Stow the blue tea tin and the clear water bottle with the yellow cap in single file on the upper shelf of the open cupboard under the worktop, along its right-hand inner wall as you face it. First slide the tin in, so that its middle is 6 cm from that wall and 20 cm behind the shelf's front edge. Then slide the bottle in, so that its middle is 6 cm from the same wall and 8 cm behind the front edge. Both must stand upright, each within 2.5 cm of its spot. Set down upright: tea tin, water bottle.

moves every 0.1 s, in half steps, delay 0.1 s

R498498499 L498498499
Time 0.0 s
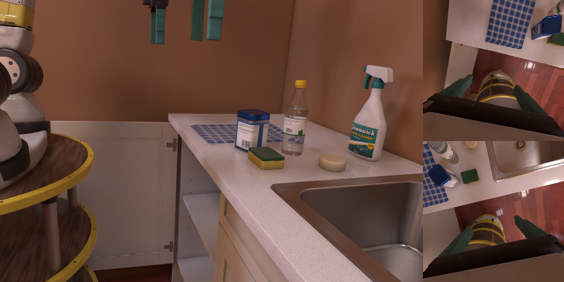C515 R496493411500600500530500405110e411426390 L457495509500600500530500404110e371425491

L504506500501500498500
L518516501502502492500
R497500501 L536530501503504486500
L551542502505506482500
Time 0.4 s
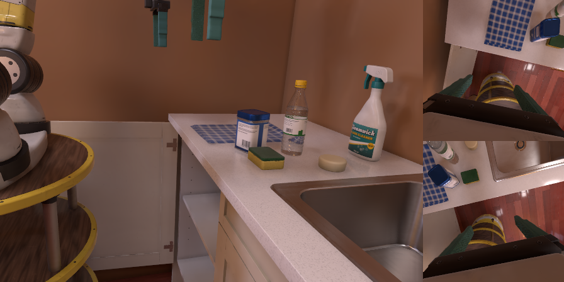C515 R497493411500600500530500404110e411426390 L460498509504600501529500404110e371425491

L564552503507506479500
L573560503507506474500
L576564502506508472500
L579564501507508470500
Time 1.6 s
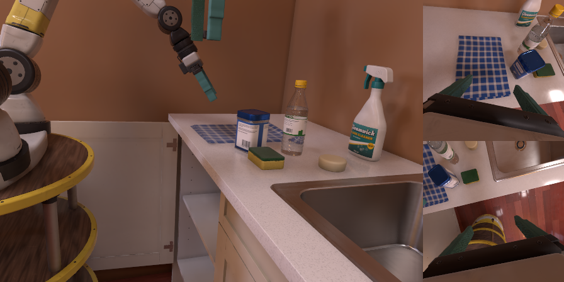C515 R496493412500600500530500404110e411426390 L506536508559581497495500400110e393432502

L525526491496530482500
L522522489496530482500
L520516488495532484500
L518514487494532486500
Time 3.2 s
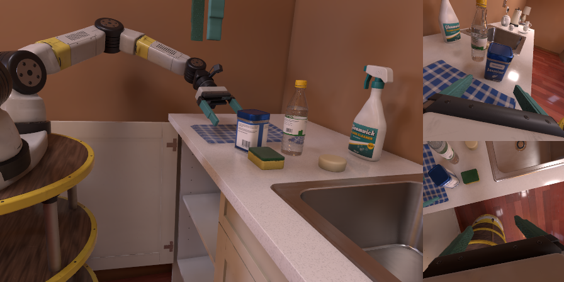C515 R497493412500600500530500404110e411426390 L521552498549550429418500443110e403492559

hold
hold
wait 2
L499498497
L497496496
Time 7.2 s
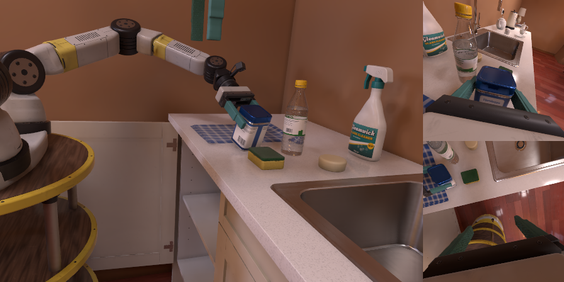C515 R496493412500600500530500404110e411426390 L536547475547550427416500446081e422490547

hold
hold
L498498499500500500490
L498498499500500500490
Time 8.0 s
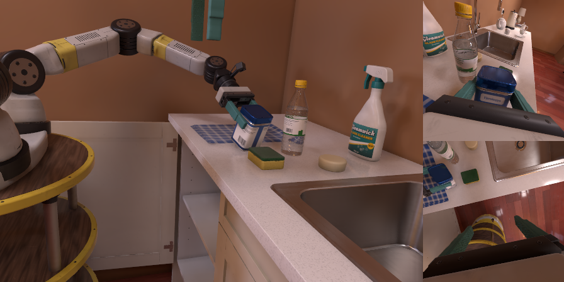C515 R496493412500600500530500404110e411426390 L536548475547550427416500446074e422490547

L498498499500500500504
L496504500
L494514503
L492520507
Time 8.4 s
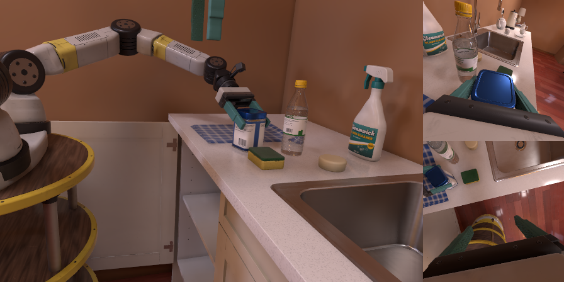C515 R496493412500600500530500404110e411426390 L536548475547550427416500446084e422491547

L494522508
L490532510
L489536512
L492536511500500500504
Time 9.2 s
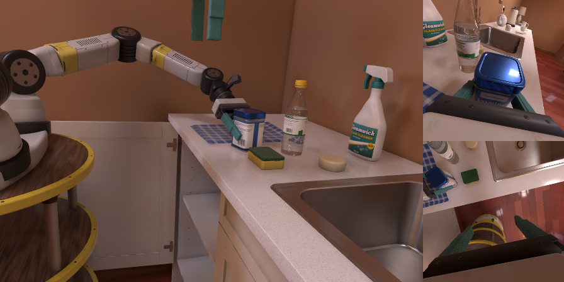C515 R496493412500600500530500405110e411426390 L534558478547550427416500446075e420497550

L498498499500500500460
L498498499500500500460
L498498499500500500490
L498488499500500500490
L498478499500500500490
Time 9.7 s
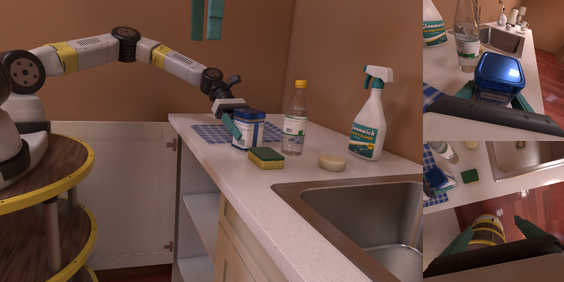C515 R496493412500600500530500404110e411426390 L534557478547550427416500446074e420497550

L498466499
L498458499
L498460499
L498468499
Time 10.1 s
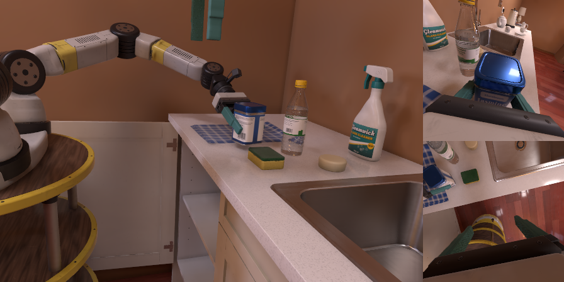C515 R496493412500600500530500404110e411426390 L534550478547550427416500446074e419492549

L498480499
hold
hold
L496498498
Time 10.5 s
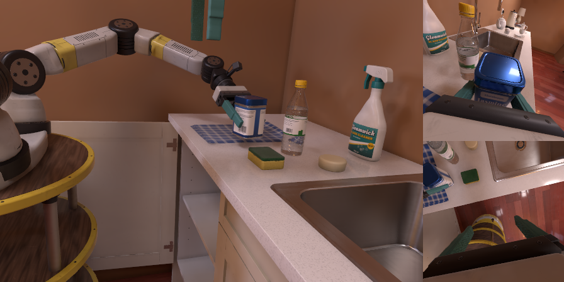C515 R496493412500600500530500404110e411426390 L534548478547550427416500446074e419491549

L482496495
L463494489
L441494484
L424494477500500500500
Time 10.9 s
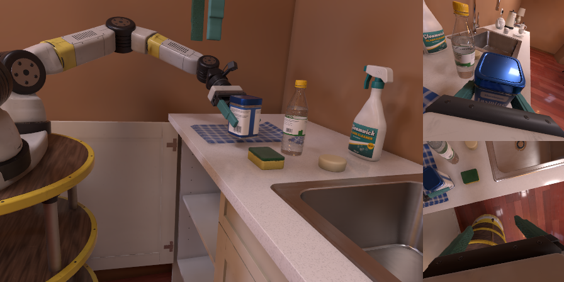C515 R496493412500600500530500404110e411426390 L528547477547550427416500446074e416489550

L411492475
L403492473500500500500
L401494472
L400496471500500500500
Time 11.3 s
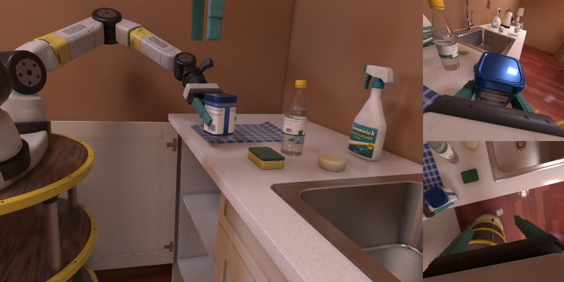C515 R496493412500600500530500404110e411426390 L508546471548550428417500445074e403482555

L402502470500498500500
L404512471
L410532472499496502500
L421550474499494502500
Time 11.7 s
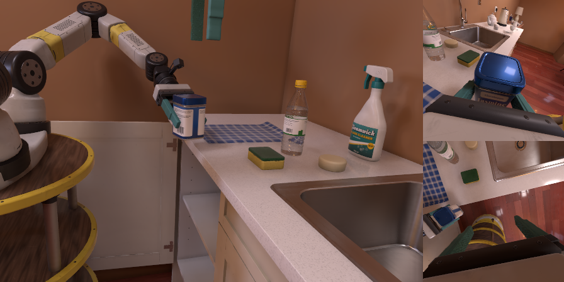C515 R496493412500600500530500404110e411426390 L485550464550550430418500442074e386477559

L439570479500492500500
L457584484500490500500
L473592488500488500500
L487596491500484500500
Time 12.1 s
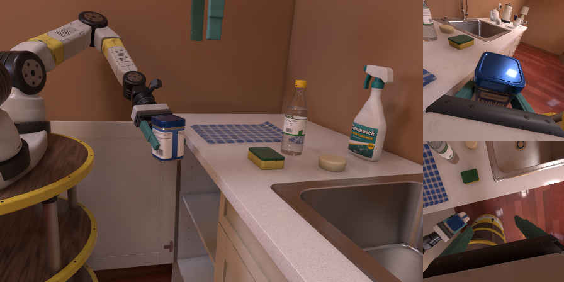C515 R496493412500600500530500404110e411426390 L475569461556550433423500436074e388490564

L502598496502480501500
L515596501502476501500
L530594507502474501500
L542590511501472503500
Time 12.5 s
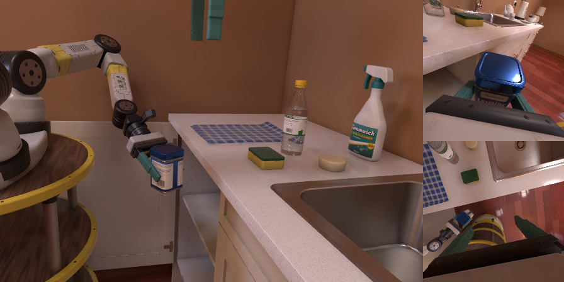C515 R496493412500600500530500404110e411426390 L479591461567550445436500423074e399511565

L550584513502470501500
L557580517500468500500
L561580517500468500500
L563578518500468500500
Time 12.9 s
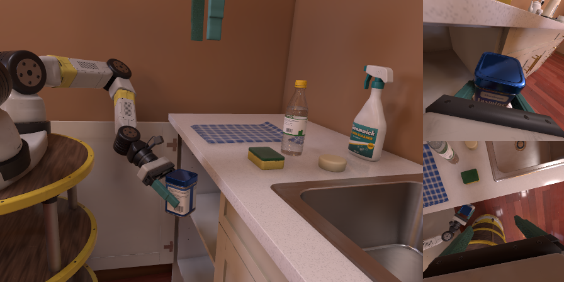C515 R496493412500600500530500404110e411426390 L492610464578550462456500410074e408533560

L562576520500468500500
L564574521500470500500
L566572522500470500500
L565570523500470500500
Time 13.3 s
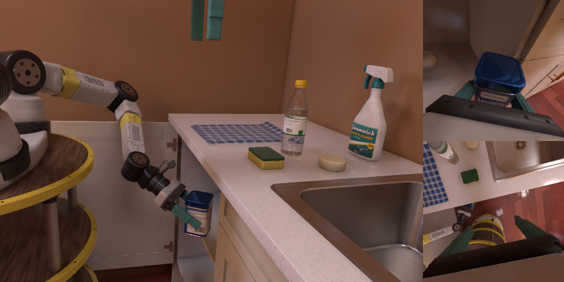C515 R496493412500600500530500404110e411426390 L506628469584550481478500402074e416551551

L566570524500472500500
L566566524500474500500
L561558521500476500500
L552548521500480500500
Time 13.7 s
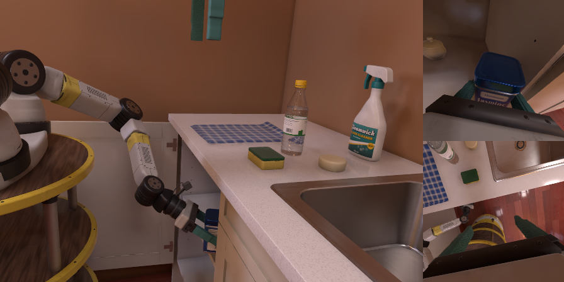C515 R496493412500600500530500404110e411426390 L521644474586551498498500400074e423564539

L541532517500486500500
L527518512500492500500
L513506505500496500500
hold
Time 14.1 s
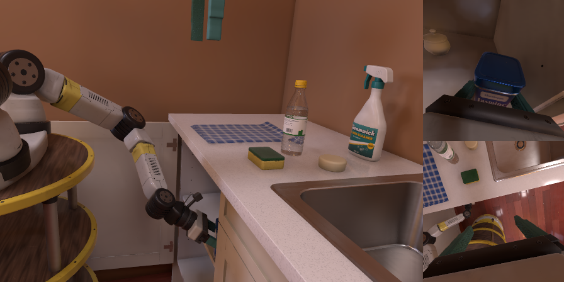C515 R496493412500600500530500404110e411426390 L527650476586551505505500400074e426568534

hold
L502496501
L513498505
L527502510
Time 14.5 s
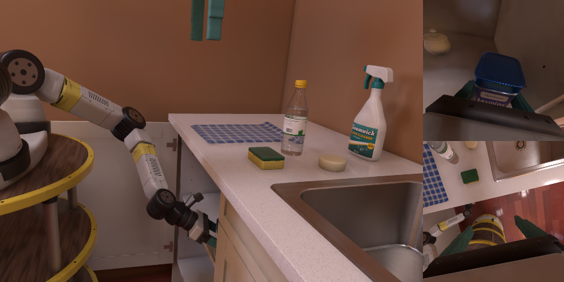C515 R496493412500600500530500404110e411426390 L528650476586551505506500400074e426568534

L535504514
L542504516
L548504517
L551504516
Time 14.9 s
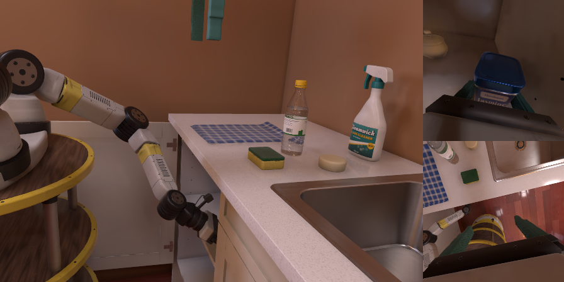C515 R496493412500600500530500404110e411426390 L538652480586551505506500400074e431567530

L553500515
L556498514
L560498514
L560498514
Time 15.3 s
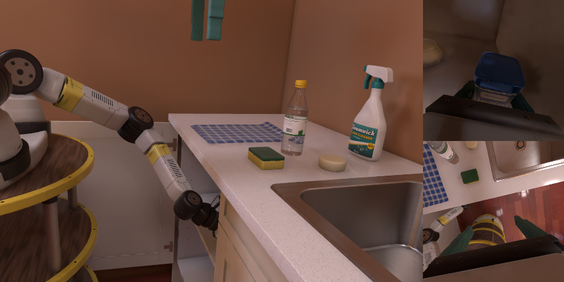C515 R496493412500600500530500404110e411426390 L550653483586551505505500400074e435565525

L558496515
L554496513
L541498508
L526498507
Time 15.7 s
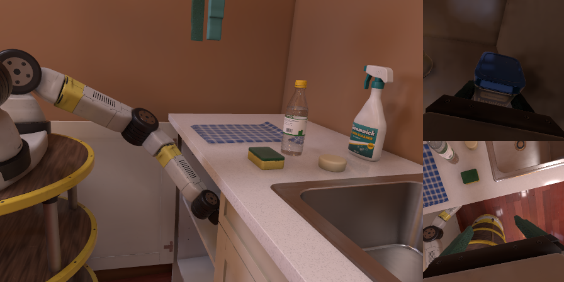C515 R497493411500600500530500404110e410426390 L564653486586551505505500400074e442565514

L512496504
L502496501
hold
hold
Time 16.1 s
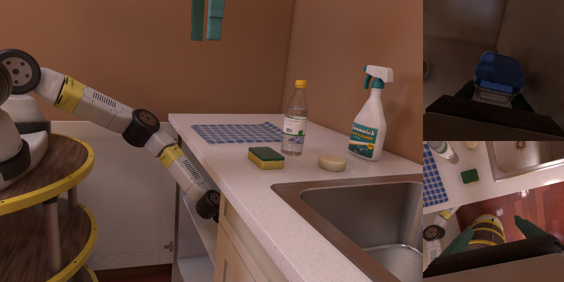C515 R496493411500600500530500404110e410426390 L566653486586551505505500400074e443565512

hold
L497500501
L497502501
L498500499
hold
